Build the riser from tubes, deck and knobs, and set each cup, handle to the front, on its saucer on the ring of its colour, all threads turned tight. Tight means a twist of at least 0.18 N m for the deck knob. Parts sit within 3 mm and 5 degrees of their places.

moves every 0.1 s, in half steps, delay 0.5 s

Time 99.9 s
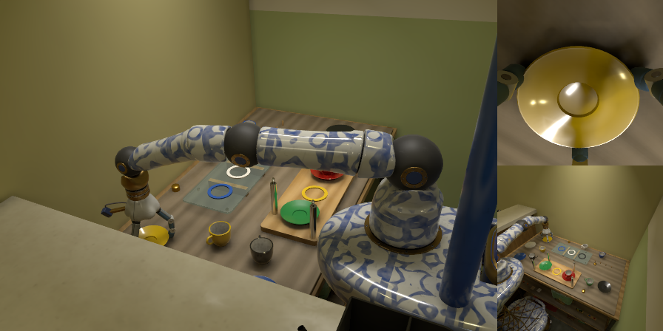C532 R416695485500600501527499596100t500438647i549528647m451528647e489610455

R548412516500528500500
R564418518498534500500
R574428523500538498500
R584436527500540498500
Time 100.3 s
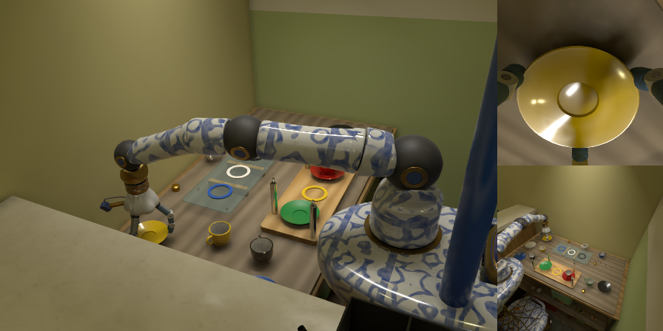C532 R417686486500600501529499596100t500438647i549528646m451528647e489601454

R590446529500540498500
R594454529500540498500
R596460531500540498500
R598466531500540498500
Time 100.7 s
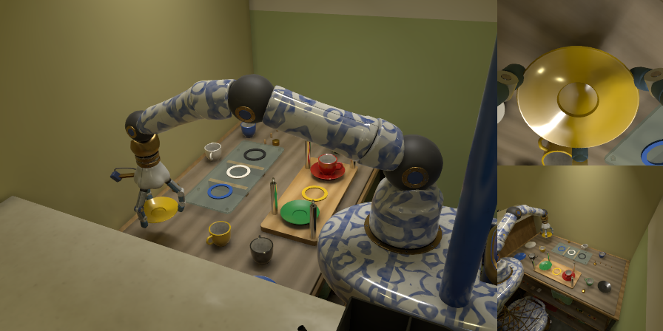C532 R430669490499600501551499586100t500438647i549528646m451528647e496577450

R600472531500540498500
R600478533500538498500
R602482535498538498500
R602486533498540498500
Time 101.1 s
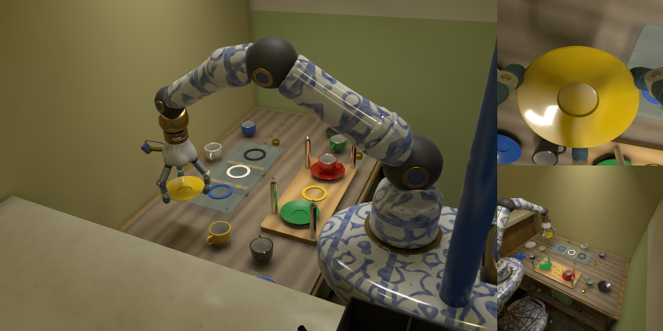C532 R450659496499600501574500567100t500438647i549528646m451528647e507560448

R602492533500540498500
R602498533500540498500
R602502533500540498500
R602506533500540498500
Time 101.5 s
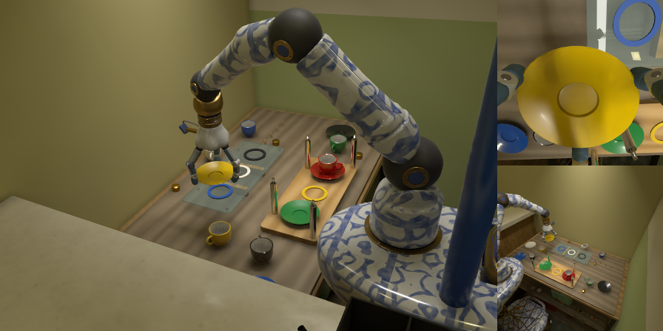C532 R472654502499600501590500543100t500438647i549528646m451528647e518550448

R600512533500538498500
R600520533500538498500
R598528531500540498500
R594536529500540498500
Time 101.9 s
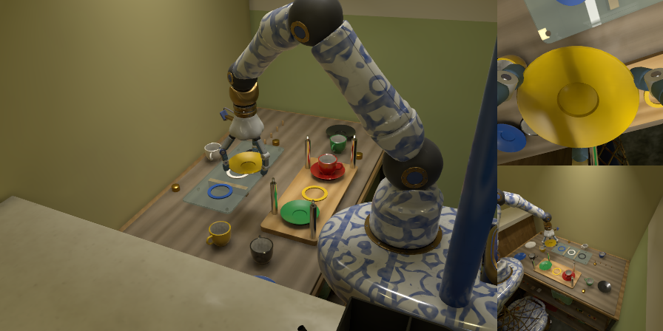C532 R494653509499600501599501513100t500438647i549528646m451528647e526544450

R588548529500538498500
R580560525500536500500
R564572520502532500500
R546576514502524498500
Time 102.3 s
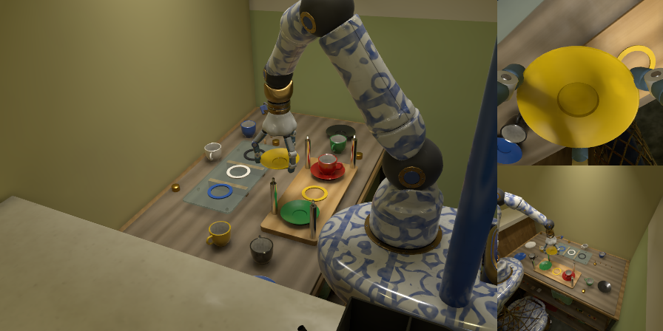C532 R516657516500600500599500484100t500438647i549528646m451528647e530543455

R526564508500514498500
R512546502500506500500
R504524500
hold
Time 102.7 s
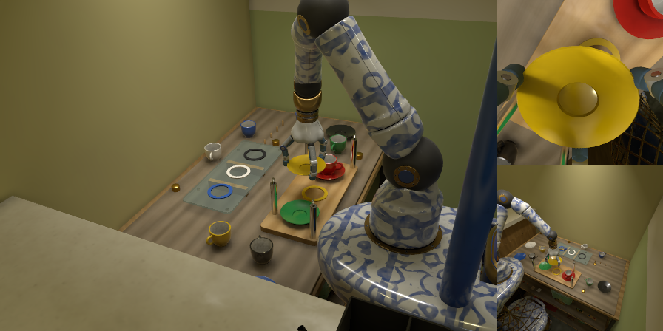C532 R533671522500600500591500458100t500438647i549528646m451528647e529548466

hold
hold
hold
hold
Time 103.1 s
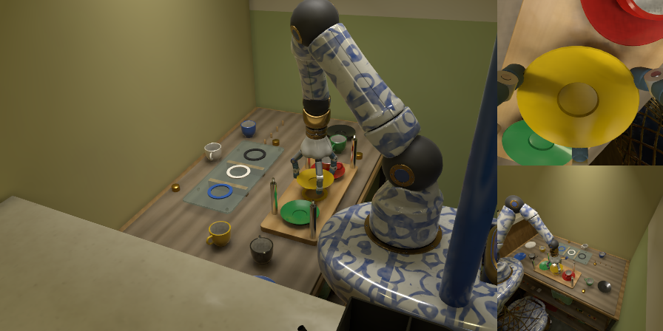C532 R537682523500600500587500452100t500438647i549528646m451528647e527554474

R500512500500500502500
R498526500
R498532500498500504500
R500530498
R502524500
R500518500t500503500i497499500m503499500
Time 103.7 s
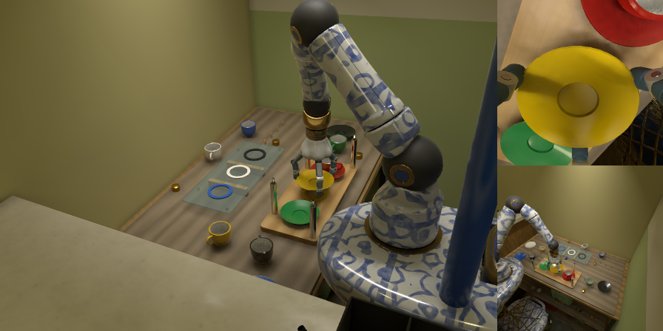C532 R537682523500600500588500452100t500438647i549528646m451528647e527554475

Rt500501500i499500500m501500500
Rt500499500i501500500m499500500
Rt500498500i502500500m499500500
Rt500498500i502501500m498501500
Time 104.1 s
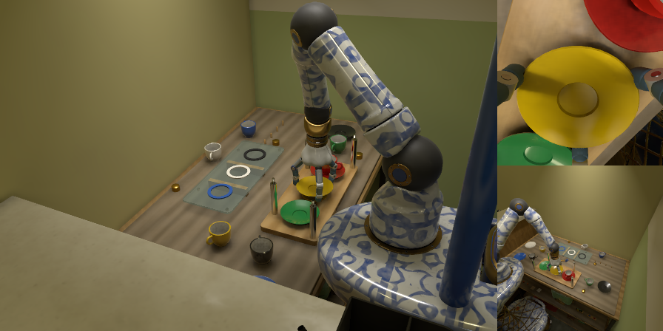C532 R536689523498600499588501452100t500438647i549528646m451528647e528558480

Rt500497500i502501500m497501500
Rt500495500i506504500m494504500
Rt500494500i509505500m491505500
Rt500497500m493504500
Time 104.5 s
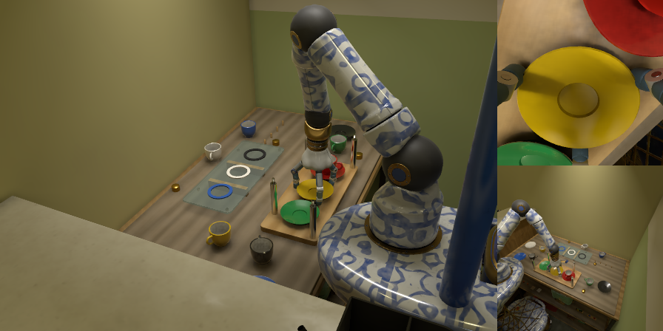C532 R536690523498600499588502452102t500437647i549529646m450529646e528559481

hold
hold
hold
hold
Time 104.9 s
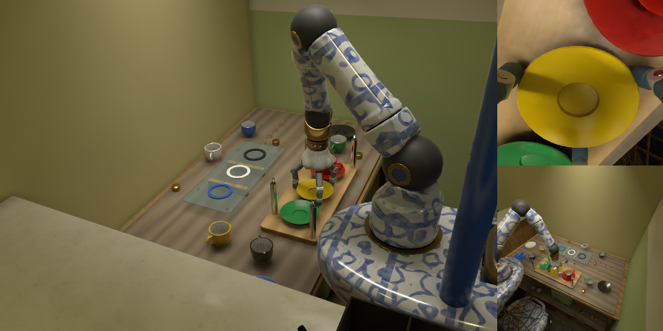C532 R536690523498600499588502452111t500433647i553531647m446531647e528559481

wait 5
R500480500
R500456500t500506500i497499500m502499500
R502430502t500511500i492496500m507496500
R508414508500498500500t500514500i489494500m510494500
R522412524500496500500t500509500i489494500m510494500
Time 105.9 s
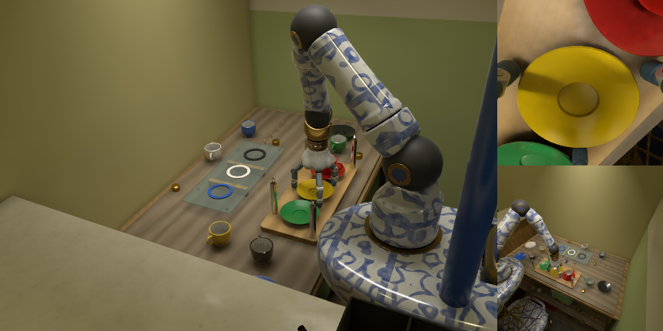C532 R536690523498600499588502452120t500431647i559534647m441534647e528559481

R534420544500496498500i489494500m510494500
R544440566498496498500t500502500i496497500m509495500
R549460580498494498500t500503500i496497500m504498500
R549480590500494498500t500506500i497498500m504498500
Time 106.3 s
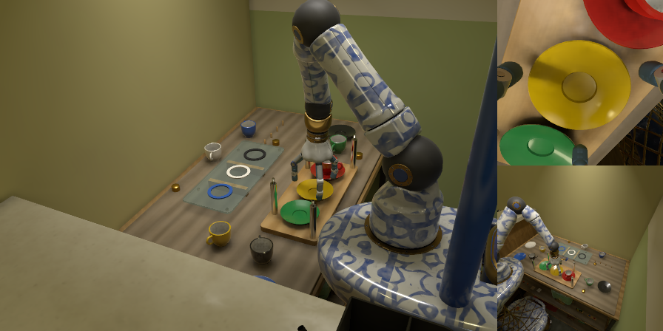C532 R537679523498600500588502452110t500439647i555532647m445532647e530551472

R547492594502494498500t500499500i495497500m504498500
R543500596t500499500i494497500m506497500
R541506598502496500500t500503500i499500500m501500500
R537514598502494500500i498499500m502499500
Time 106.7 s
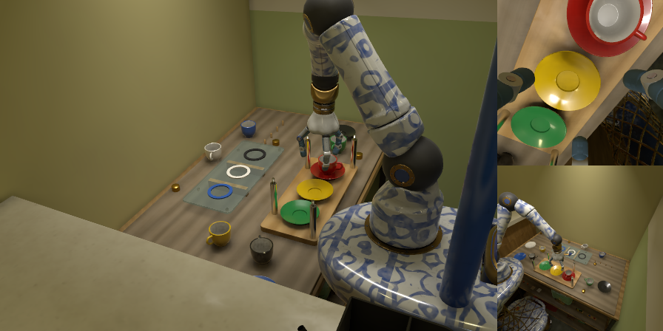C532 R545663534498600499589501455088t500446647i545526647m456525647e535549474

R535520598502494500500t500502500i502501500m498501500
R531526598502494500500t500502500
R529532596
R525540590504496500500
